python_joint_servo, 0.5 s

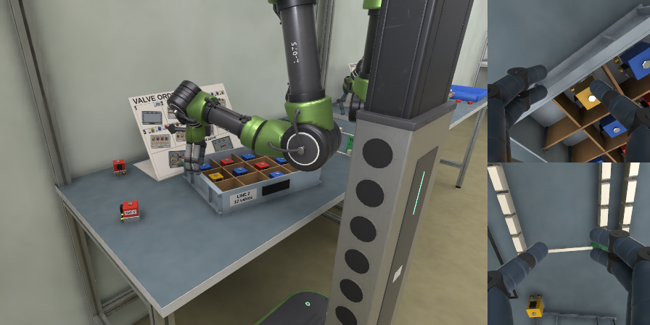R joints 65 -7 121 36 -94 124, 287 -513 152, 0 0 -100, -100 0 0, 44, tips 0 -31 146, 12 30 147, -12 30 147. L joints 14 -20 124 39 -85 114, 375 220 104, 6 -2 -100, 58 -81 5, 44, tips 0 31 146, 12 -30 147, -12 -30 146. Torso joints 722. Base. Camera -367 733 512, 66 -63 -41, -69 -73 1
right.servo_j([1.135, -0.115, 2.117, 0.623, -1.644, 2.169])
right.gripper.move(0.044)
right.move_thumb(0.000, -0.031, 0.146)
right.move_index(0.012, 0.030, 0.147)
right.move_middle(-0.012, 0.030, 0.147)
left.servo_j([0.248, -0.353, 2.165, 0.675, -1.480, 1.985])
left.gripper.move(0.044)
left.move_thumb(0.000, 0.031, 0.146)
left.move_index(0.012, -0.030, 0.147)
left.move_middle(-0.012, -0.030, 0.146)
torso.move(0.722)
base.move(0.000, 0.000, 0.000)

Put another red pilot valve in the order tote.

right.servo_j([1.134, -0.115, 2.116, 0.622, -1.644, 2.170])
right.gripper.move(0.043)
right.move_thumb(0.000, -0.030, 0.146)
right.move_middle(-0.012, 0.029, 0.147)
left.servo_j([0.484, -0.081, 1.911, 0.703, -1.448, 2.017])
